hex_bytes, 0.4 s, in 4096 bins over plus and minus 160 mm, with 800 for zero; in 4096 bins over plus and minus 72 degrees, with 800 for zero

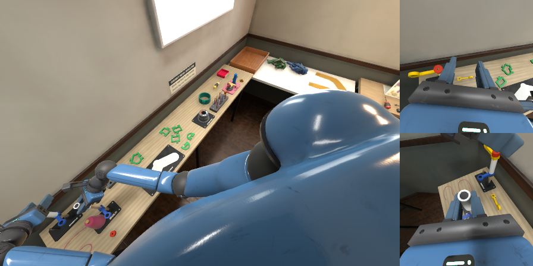R -511 654 56, -62 57 -54, -65 0 76, 23. L -646 606 68, -46 57 68, 83 1 56, 47. Base. Camera 895, 0 83 56, 100 0 0

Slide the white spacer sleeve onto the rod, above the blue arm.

6C28078EA800800800FFF80080080080080080080A800800800
